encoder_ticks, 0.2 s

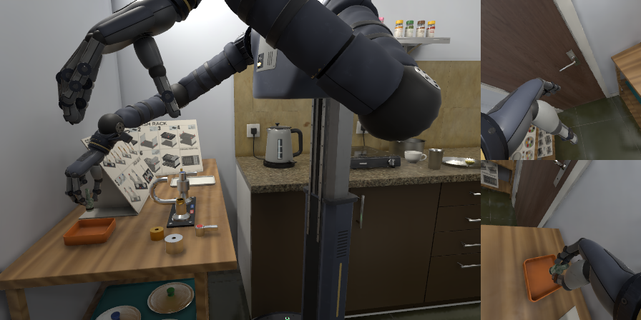R joints 55 28 -77 72 54 -41 15, 626 -103 115, -1 0 -100, 84 55 -1, 17, tips 15 29 125, 24 61 125, 6 61 126, -10 42 56, -22 42 51. L joints 23 51 0 121 50 -96 23, 495 360 376, 0 0 -100, -100 0 0, 96, tips 15 12 123, 21 -106 124, 4 -106 125, -13 -107 122, -28 -104 102. Torso joints 911. Base. Camera 491 762 392, -34 -91 -22, -94 35 -1
2672,2370,1173,2863,2657,1587,2213,17,15,29,125,24,61,125,6,61,126,-10,42,56,-22,42,51,2313,2629,2052,3419,2612,952,2313,96,15,12,123,21,-106,124,4,-106,125,-13,-107,122,-28,-104,102,911,0,0,2048

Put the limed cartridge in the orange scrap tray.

2649,2349,1174,2817,2635,1623,2214,2,15,42,121,23,55,123,6,53,123,-10,43,56,-21,41,51,2313,2629,2052,3420,2613,951,2313,96,15,12,123,21,-106,124,4,-106,125,-13,-107,122,-28,-104,102,912,0,0,2048
